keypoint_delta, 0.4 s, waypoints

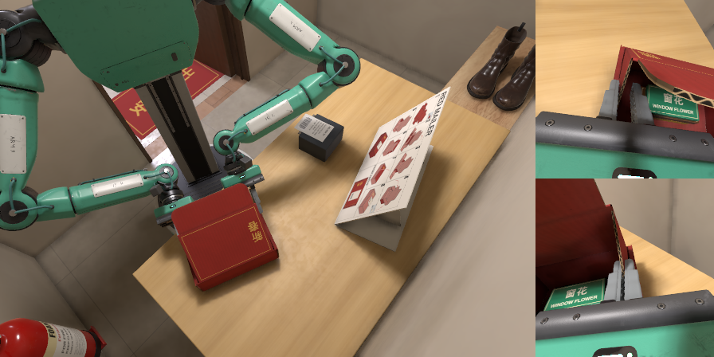R -297 885 323, 36 17 -92, -93 3 -36, 2. L -103 869 406, 33 61 -72, -90 -3 -43, 16. Base. Camera 994, -7 86 51, 100 8 0

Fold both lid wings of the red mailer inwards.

R500500500497501499505501502 L505461529480515505503508507 B500500500
